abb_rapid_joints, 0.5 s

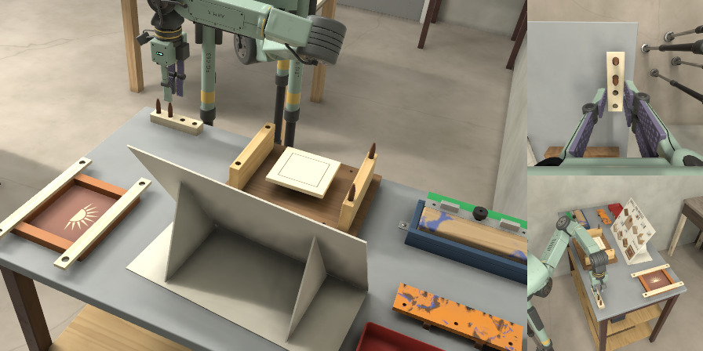R joints -24 112 62 129 56 96 6, 430 -232 101, 0 1 -100, -88 48 0, 27. Torso joints 575. Base. Camera 1633 -150 792, -78 11 -62, 9 99 6
MoveAbsJ [-24.3,112.1,62.5,129.5,55.5,95.8,6.3], vmax, fine, tool0;
g_MoveTo 26.8;
Set_torso [575.2];
Set_base [0.0,0.0,0.0];

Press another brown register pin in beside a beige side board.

MoveAbsJ [-22.2,110.8,62.4,129.4,56.5,96.4,4.4], vmax, fine, tool0;
Set_base [-0.1,0.0,0.0];
